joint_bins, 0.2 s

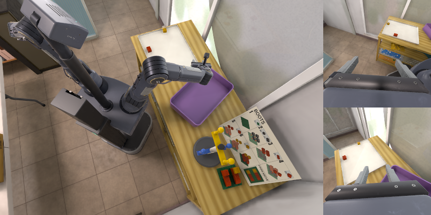R joints -3 4 -55 105 -123 -56 -109, 434 -439 293, 76 31 -57, 37 -93 0, 50. L joints 70 -16 -16 115 42 85 56, 218 423 317, 71 -34 -62, -43 -90 0, 110. Torso joints 521. Base. Camera -247 -487 1156, 33 13 -94, 43 -90 2

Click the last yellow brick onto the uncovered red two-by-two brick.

117 156 143 119 147 142 132 116 128 128 128 128 128 128 128 255 128 128 128 128
